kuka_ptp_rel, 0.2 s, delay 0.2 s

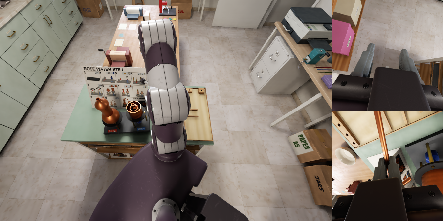R joints 45 9 44 112 6 -3 112, 297 -429 192, 20 -21 -96, -26 93 -25, 9. L joints 35 4 45 128 0 -42 1, 354 393 245, 58 40 -71, 58 -82 1, 52. Torso joints 835. Base. Head -55 60. Camera -21 -55 874, 28 -41 -86, -82 -57 0

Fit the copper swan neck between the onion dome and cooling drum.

R: PTP_REL {A1 -4.45, A2 -3.12, A3 -0.50, A4 1.74, A5 6.35, A6 -5.14, A7 -2.77}
R: GRIP(0.0)
L: PTP_REL {A1 0.06, A2 0.20, A3 0.35, A4 -0.32, A5 -0.07, A6 -0.23, A7 0.02}
SET_torso({t1 1.6})
